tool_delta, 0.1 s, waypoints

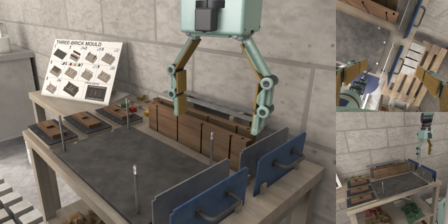R 90 217 537, 0 100 0, 81 0 -59, 153. Base. Camera 448, -1 35 94, 100 2 0

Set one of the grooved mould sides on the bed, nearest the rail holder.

R540470510500500477486
